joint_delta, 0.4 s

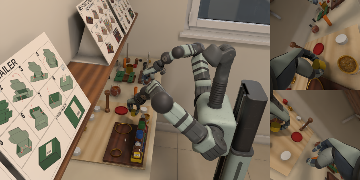R joints 167 57 56 129 82 -15 -18, 401 -277 181, 0 1 -100, 99 -13 0, 15, tips 13 20 104, 13 58 105, 5 37 62, -8 34 55. L joints 130 3 72 101 48 -3 -26, 452 -115 84, 1 -1 -100, -75 66 -1, 27, tips 13 -18 104, 20 -57 105, 6 -58 105, -9 -36 47. Torso joints 533. Base. Camera 320 1165 977, 9 -86 -51, -99 -14 6

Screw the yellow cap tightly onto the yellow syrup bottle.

R500500500500500500500501t500500500i500500500m500500500r500500500 L559512515551603499686484t501486497i499508498m500506498r500501501 B500500500
